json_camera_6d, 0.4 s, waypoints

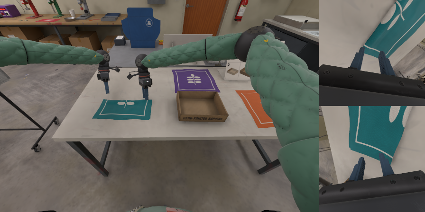R -86 -56 775, 3 93 38, -37 -34 87, 36. L -345 -100 819, 2 95 32, 37 29 -88, 36. Base. Head 0 45. Camera 587, 0 -70 -71
{"right": {"position": [-0.086, -0.056, 0.775], "rotation": [-0.930, 0.163, -0.330, -0.367, -0.341, 0.866], "gripper": 0.036}, "left": {"position": [-0.345, -0.100, 0.819], "rotation": [0.928, -0.136, 0.348, 0.373, 0.292, -0.881], "gripper": 0.036}, "base": [0.000, 0.000, 0.000], "head": [-0.001, 0.784]}

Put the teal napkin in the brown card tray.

{"right": {"position": [-0.113, -0.031, 0.731], "rotation": [-0.729, 0.376, -0.573, -0.685, -0.386, 0.618], "gripper": 0.040}, "left": {"position": [-0.315, -0.109, 0.807], "rotation": [0.729, -0.313, 0.608, 0.684, 0.323, -0.654], "gripper": 0.040}, "base": [0.000, 0.000, 0.000], "head": [-0.002, 0.782]}
